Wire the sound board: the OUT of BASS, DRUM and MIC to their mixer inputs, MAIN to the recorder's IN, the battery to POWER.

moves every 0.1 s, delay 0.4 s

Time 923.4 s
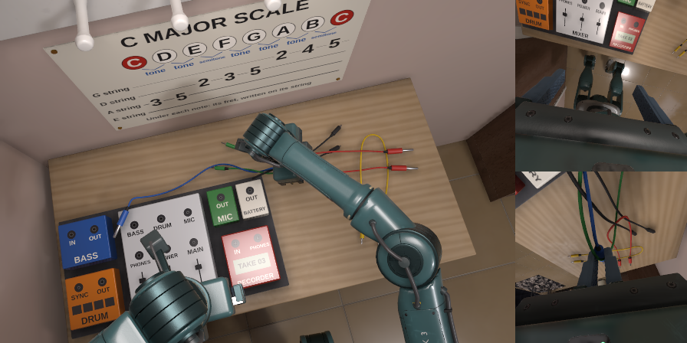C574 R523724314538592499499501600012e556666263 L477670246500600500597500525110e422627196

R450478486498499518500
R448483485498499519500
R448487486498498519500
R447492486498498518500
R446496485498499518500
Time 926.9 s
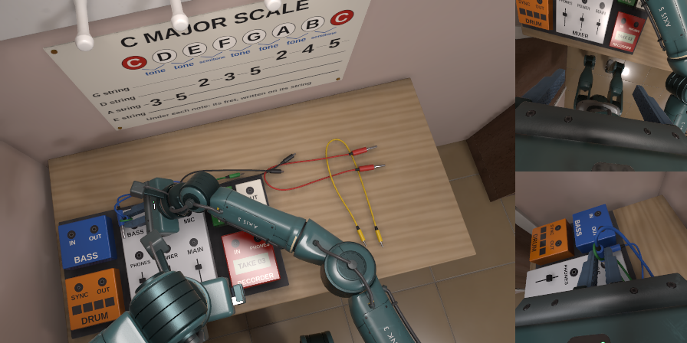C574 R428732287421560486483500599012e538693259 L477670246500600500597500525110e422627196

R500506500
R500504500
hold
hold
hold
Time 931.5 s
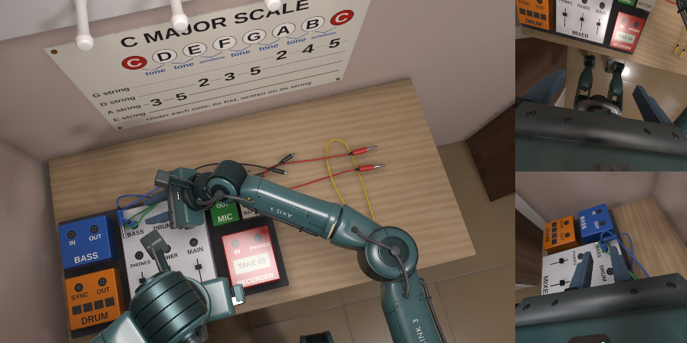C574 R442721290421560486483500599028e553687265 L477670246500600500597500525110e422627196

B500488499
B500482499
B500477499
B500473499
B500469499
B500467499
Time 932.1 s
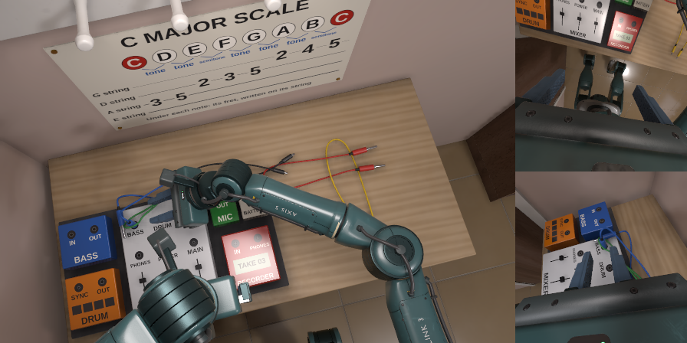C574 R445721290421560486483500599028e556687266 L480670246500600500597500525110e424627197

B500465498
B500466498
B500467499
B499469499
B499472499
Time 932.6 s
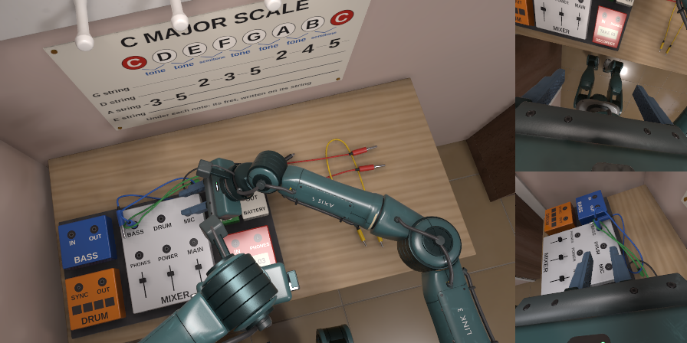C574 R462721295421560487483500599028e571687269 L497670251500600500597500524110e439627201

B500477499
B500482499
B500488499
B500493500
hold
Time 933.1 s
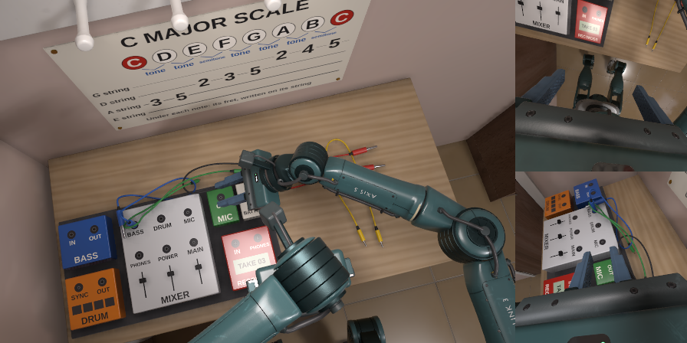C574 R480720299421560487484500599028e589687273 L514670255500600500597500524110e457627206

hold
hold
hold
hold
L496502502500499500460
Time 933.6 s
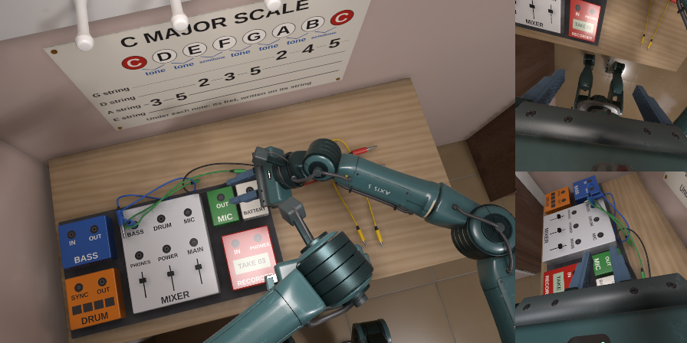C574 R484721300421560487484500599028e595687274 L519670256500600500597500524110e463627207

L489504504500498500460
L480507507500496500460
L471510511500495500460
L463513514500495500460
L458515516500496500460e480513494
L456517517500496500460e482513494
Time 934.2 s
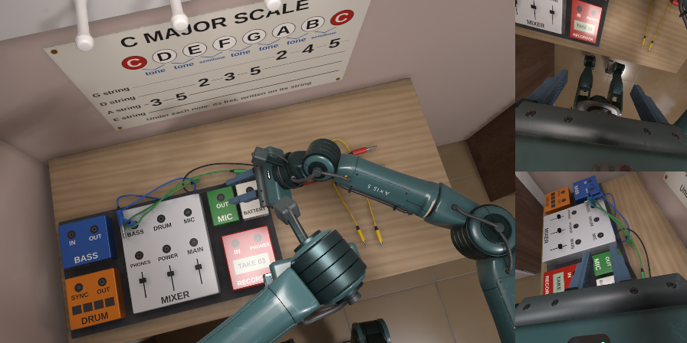C574 R484721300421560487484500599028e595687274 L517671257500600500597500525097e461628207

L456517517501496500467
L457517517501497500500
L457518517500497501500
L456519517500497501500
L457519517500497500500e490513499
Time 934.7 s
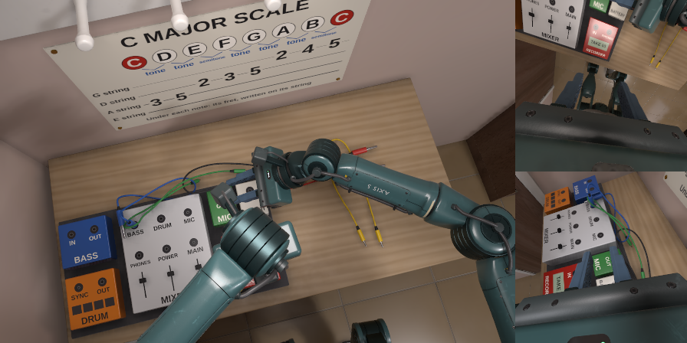C574 R484721300421560487484500599028e595687274 L496679264500600499594500534052e451635205

L456519517500497500500e492511500
L457520517501497501500
L457521517501497501500
L457522517500497500500
L458523517500496500500
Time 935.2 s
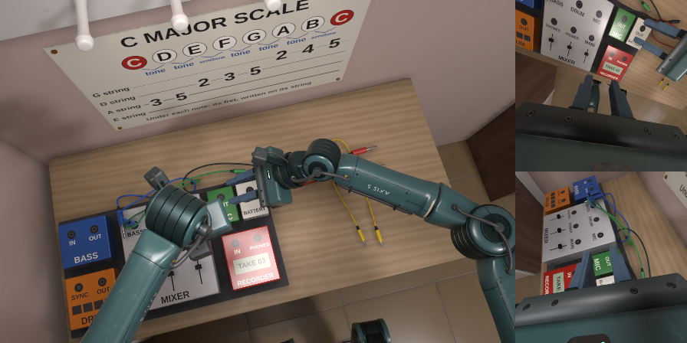C574 R484721300421560487484500599028e595687274 L472689273501600499592500539028e443644204

L459524516501496500500
L460525516501497500500
L461527516500497501500
L462530515500496501500
L466532514501496500500
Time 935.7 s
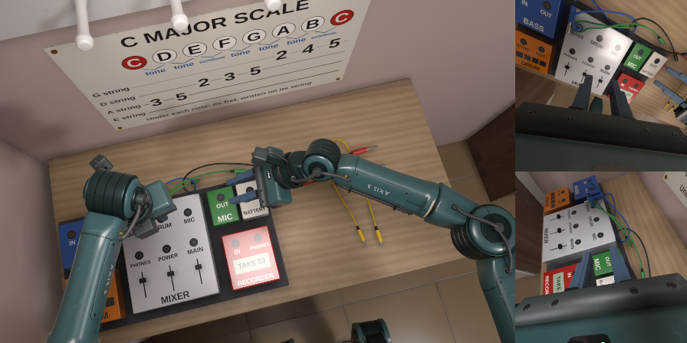C574 R484721300421560487484500599028e595687274 L448701282500600499589500545028e440652208

L473531511501497500500
L480529508500497500500
L488521506
L494514503501499501500
L498506501
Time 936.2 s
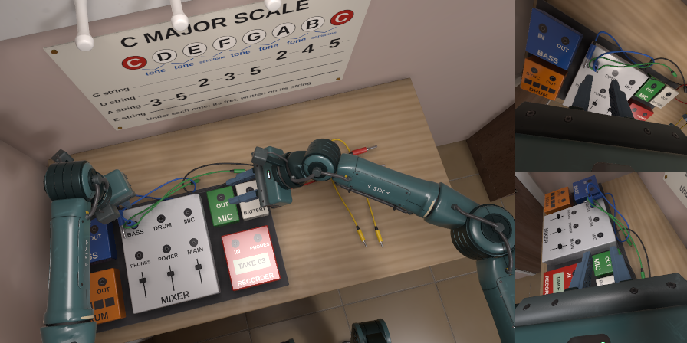C574 R484721300421560487484500599028e595687274 L427717290500600500586500551028e441663216

L499502500
hold
hold
L498502497
L494506494
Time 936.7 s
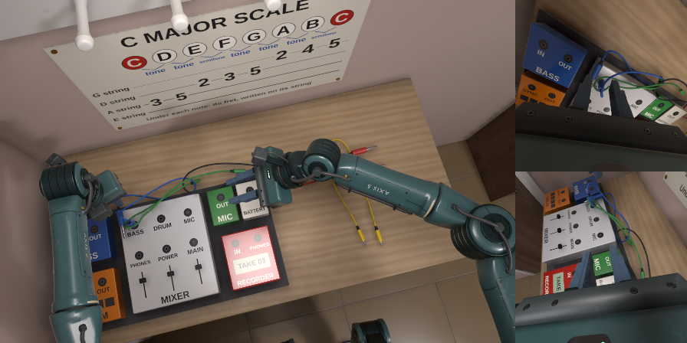C574 R484721300421560487484500599028e595687274 L420727292500600500584500554028e442669220

L491512492
L491517492499500499500
L494520495
L498521499500500500500
L502519501
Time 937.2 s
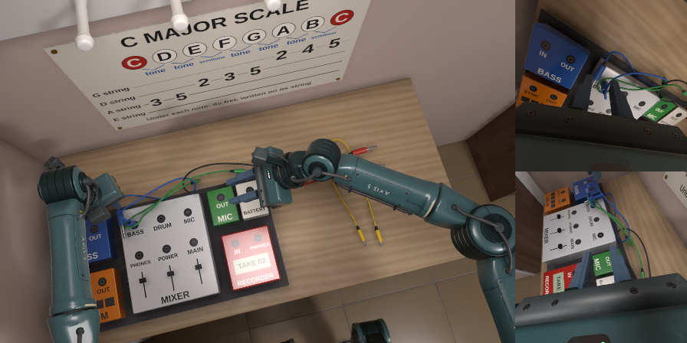C574 R484721300421560487484500599028e595687274 L418729291500600501584500554028e441669219

L505515502
L506511504
L506508504
L505508503
L503510501
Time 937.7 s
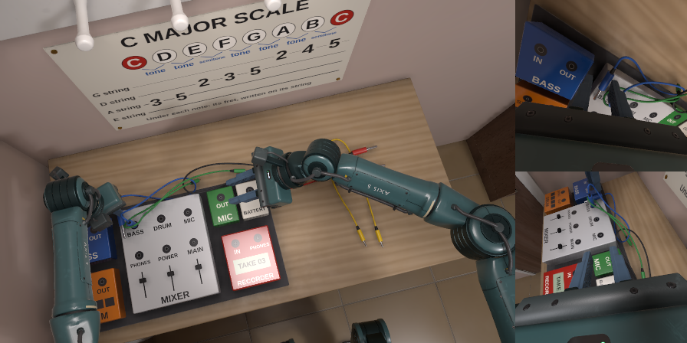C574 R484721300421560487484500599028e595687274 L417740289500600500584500554028e439674218

L501508500
L500505500
hold
hold
hold
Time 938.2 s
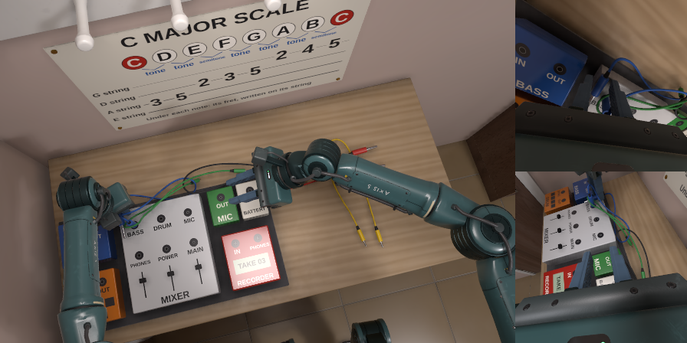C574 R484721300421560487484500599028e595687274 L419745291500600500584500553028e440676220

L500500501500500500472
hold
hold
hold
hold
hold
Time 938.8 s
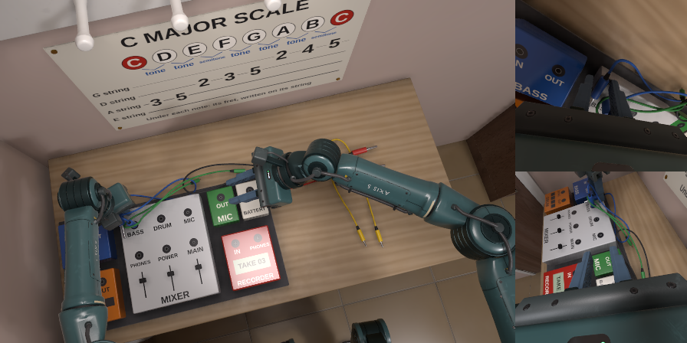C574 R484721300421560487484500599028e595687274 L419746291500600500585500553022e440677220

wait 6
L498499499
L496497497
L494494495500499500500
L494492492500497500500
L495492486500491500500
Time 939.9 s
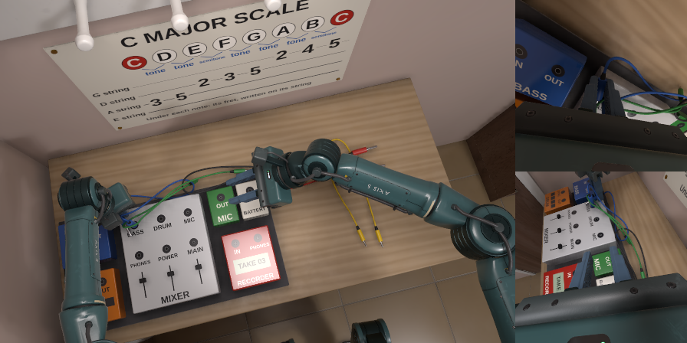C574 R484721300421560487484500599028e595687274 L419746291500600500585500553013e440677220

L498495480500484500500
L503497477500479500500
L507498478499476499500
L511498483499475499500
L515500487499474500500
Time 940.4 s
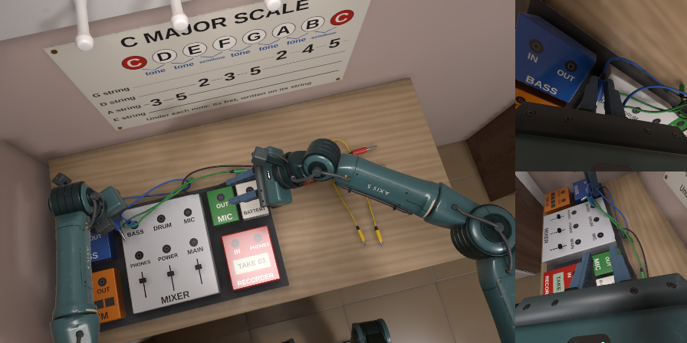C574 R484721300421560487484500599028e595687274 L417743287500600500581500559013e437675216

L517500489500474500500
L517500491500474500500
L518500494500473499500
L518501497500473499500
L517502500499473499500
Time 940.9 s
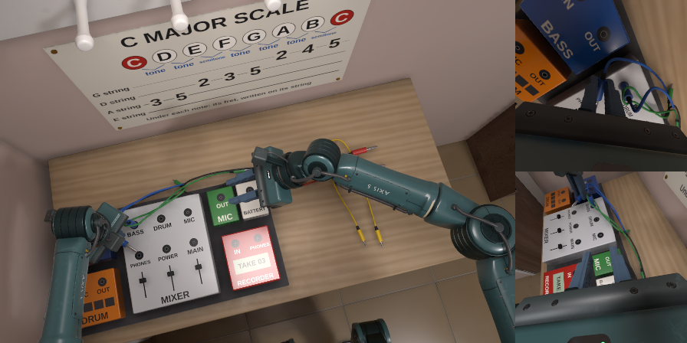C574 R484721300421560487484500599028e595687274 L421742277500600500547500588013e431671204

L517502502499474500500
L517503503500475500500
L516503503500478500500
L513505502500483499500
L509507502500488499500
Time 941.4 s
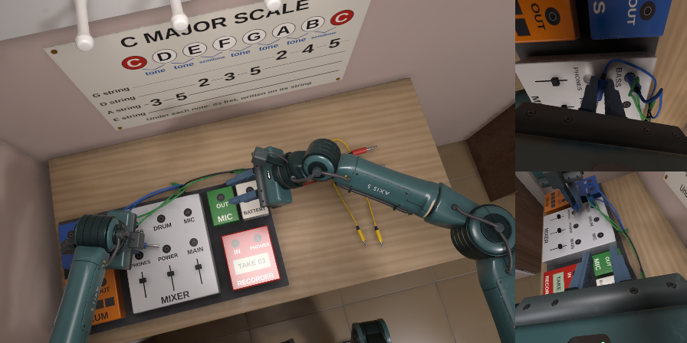C574 R484721300421560487484500599028e595687274 L431742274500600500498500600013e430670201

L506506502500493500500
L504504501500497500500
hold
hold
hold
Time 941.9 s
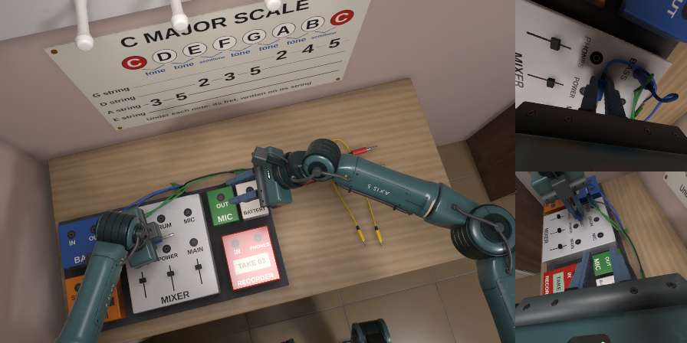C574 R484721300421560487484500599028e595687274 L439745275501600500462500593013e431670203

L500500500500500500514
hold
hold
hold
hold
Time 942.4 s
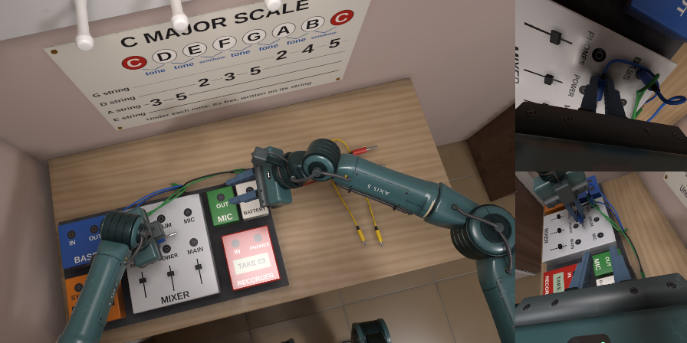C574 R484721300421560487484500599028e595687274 L440746276501600500460500592013e431670204

hold
hold
L500498500501500499500
L501497500502500494500
L502497501505500488500
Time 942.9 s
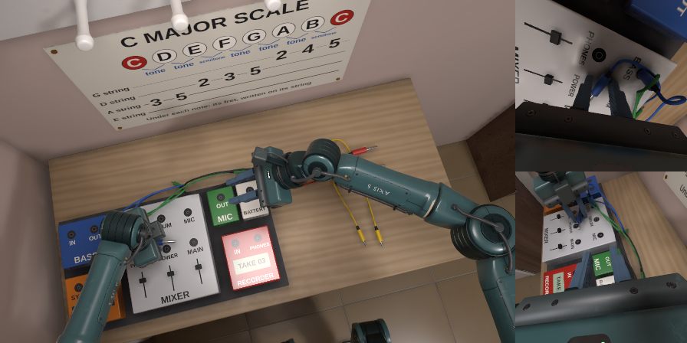C574 R484721300421560487484500599028e595687274 L440746276501600500460500592027e431670204

L503498501507500483500
L503498501509500479500
L503498502511500476500
L502497502511500476500
L502497502510500477500
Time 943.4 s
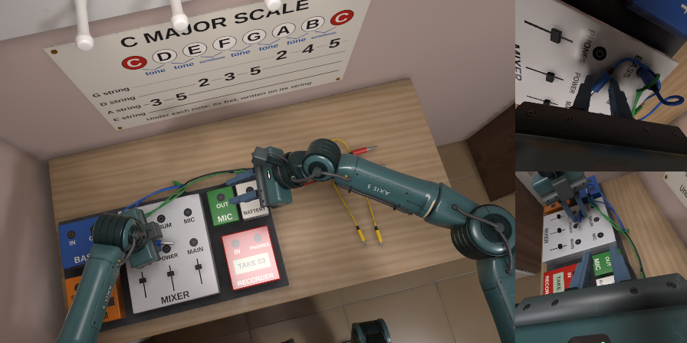C574 R484721300421560487484500599028e595687274 L440745276510599504460501592027e430672201

L502497502510500478500
L501499501508500483500
L500502500505500489500
L500504500503500494500
L501504500
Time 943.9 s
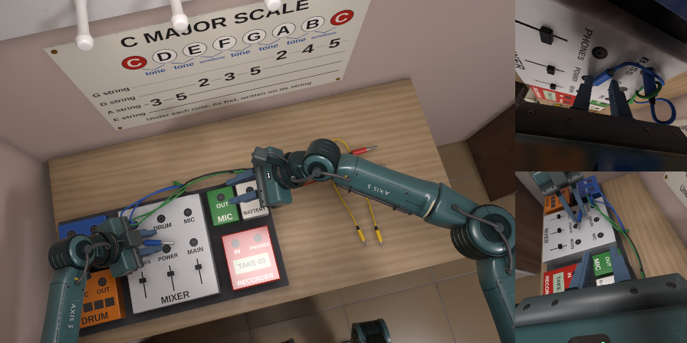C574 R484721300421560487484500599028e595687274 L442744277550584521460501592027e426681193

hold
L500501500499500500500
L500501500
hold
hold
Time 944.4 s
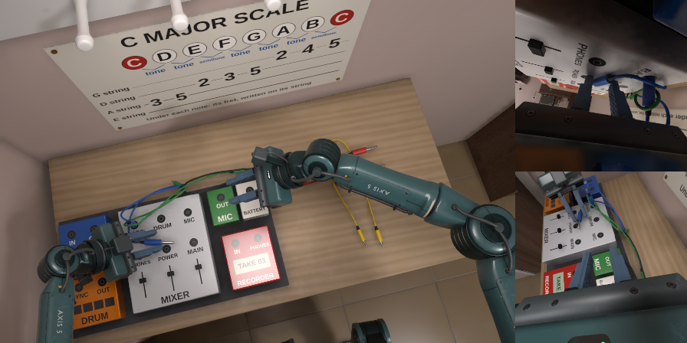C574 R484721300421560487484500599028e595687274 L442745277565570529460500591027e426686191

hold
L500500500
L500498500500501500500
L500496500500505500500
L499495500500510500500
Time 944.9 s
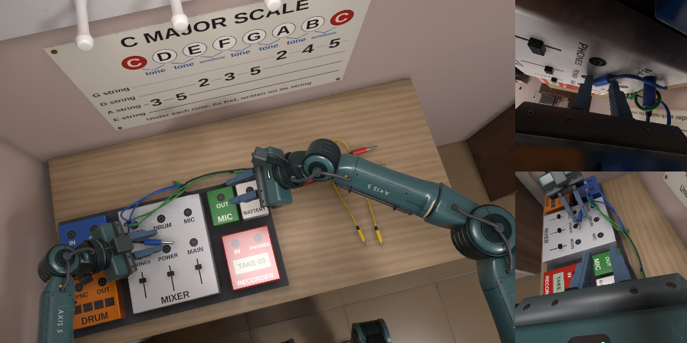C574 R484721300421560487484500599028e595687274 L442745277565571528460501591027e426686192

L499497499500515500500
L498499498500519500500
L497501498500520500500
L497502499501518501500
L498503499501512501500
L500505499500506500500
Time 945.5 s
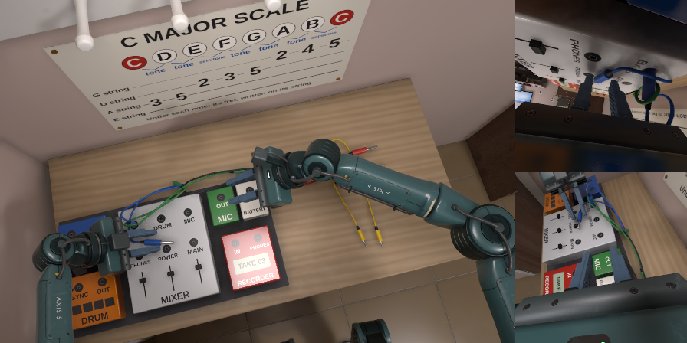C574 R484721300421560487484500599028e595687274 L442743276569570516477501597027e427686197

L500505500
L500503500500501500500
hold
hold
L499501500499500500474
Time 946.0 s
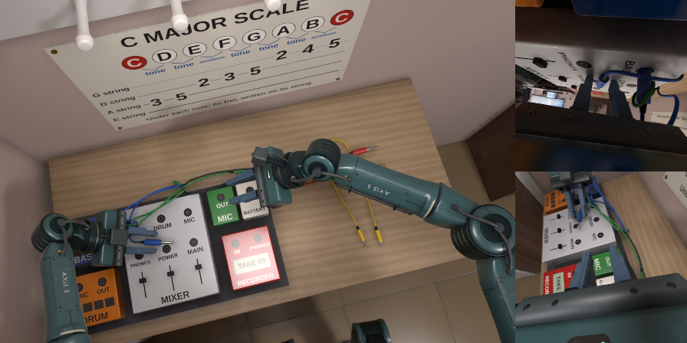C574 R484721300421560487484500599028e595687274 L441744276571570500500500600027e433688209

hold
L500500501
hold
hold
hold
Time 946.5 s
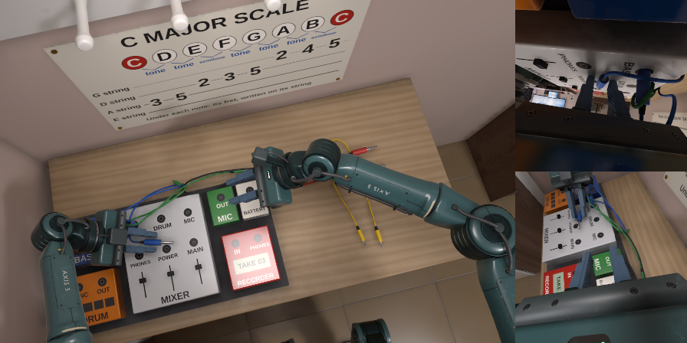C574 R484721300421560487484500599028e595687274 L440744276571570499501501600018e433689211

hold
L500495500e500492498
L499488499e499490496
L496479498503501502500
L493473498505502503500
L490470498510503506500
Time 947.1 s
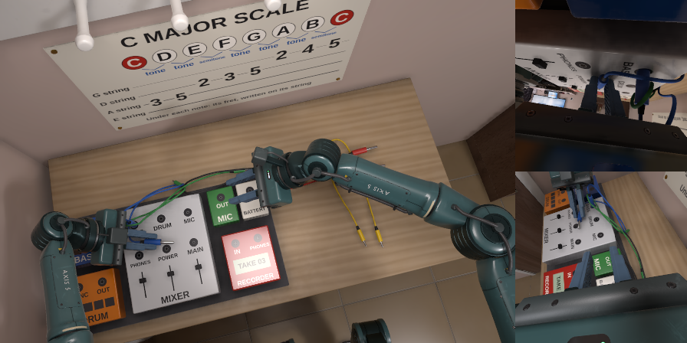C574 R484721300421560487484500599028e595687274 L440744276571570499501501600013e434689211

L488471498514505510500
L485475498518507513500
L483481499520507515500
L482486500520508516500
L482489501518508517500
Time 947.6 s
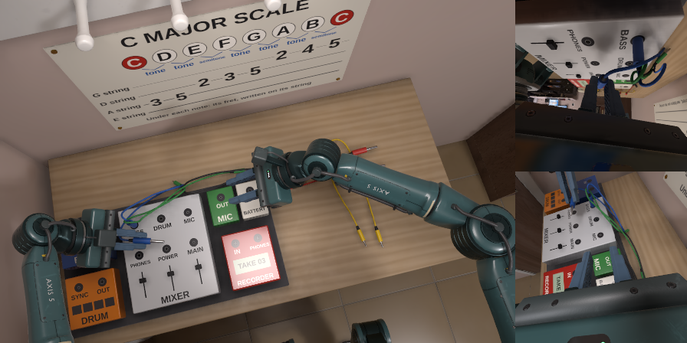C574 R484721300421560487484500599028e595687274 L437731275566575505505489599013e431682205

L481491501517509518500
L481493502517509519500
L481496503516509520500
L481497504515509521500
L481500505513509522500
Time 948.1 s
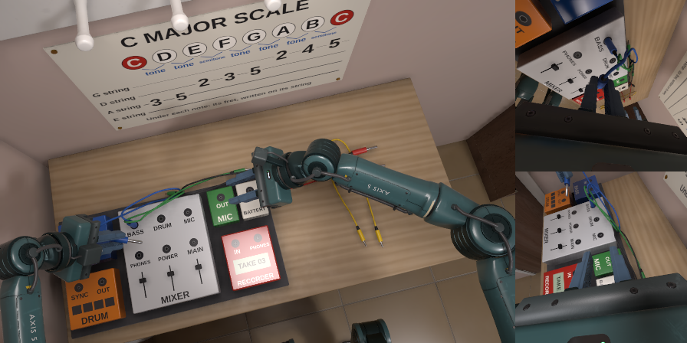C574 R484721300421560487484500599028e595687274 L427722275543587526528460587013e426677190

L482502506512509522500
L483504506511509523500
L483506506510509524500
L485509506508508524500
L486510506507507524500
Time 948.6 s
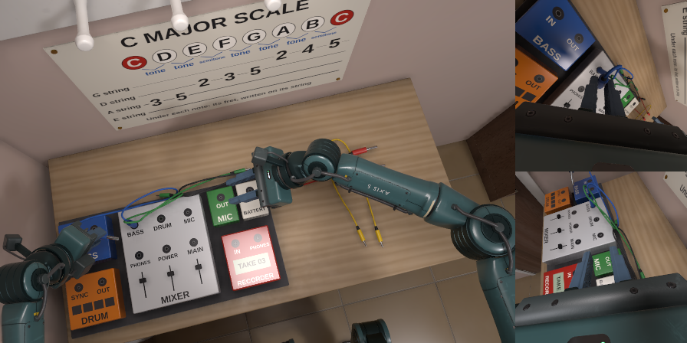C574 R484721300421560487484500599028e595687274 L417721277514588545560456567013e424678180

L488511506506507523500
L490513504504506521500
L493513503503505517500
L496511502502503512500
L497508501501501506500
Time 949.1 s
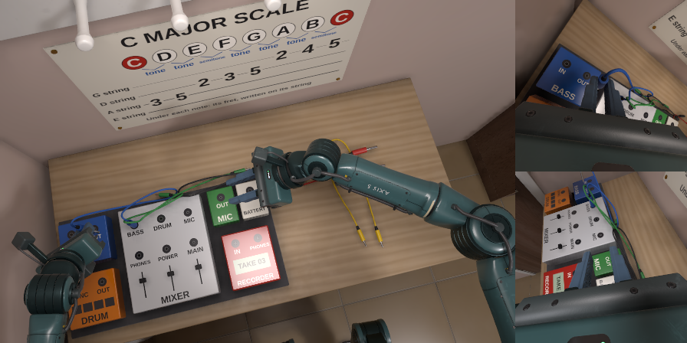C574 R484721300421560487484500599028e595687274 L408725281484579559585481549013e423681174

L499506500501500502500
Re500500501 Le500497501
L499501500500500500500
hold
L500500500
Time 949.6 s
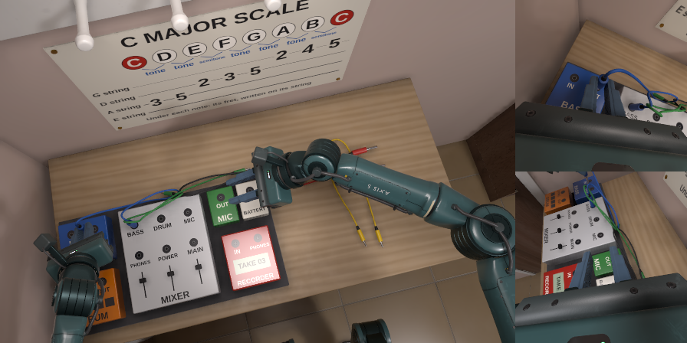C574 R484721300421560487484500599028e595687274 L405731282470571563591500543013e423682172

hold
hold
L500501501
L499504502
L499506502
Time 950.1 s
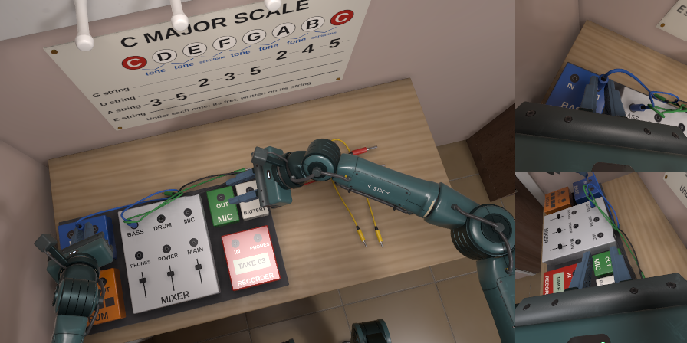C574 R484721300421560487484500599028e595687274 L405732282470571564591500542013e423682173

L499506502
L500506501
L500506500
L500506500
L500506500
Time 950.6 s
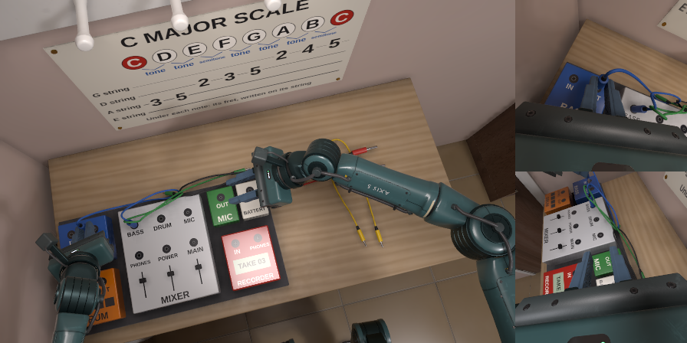C574 R484721300421560487484500599028e595687274 L405733283470571564591500542013e423682173

L500505500
L500505499
hold
hold
L500500500
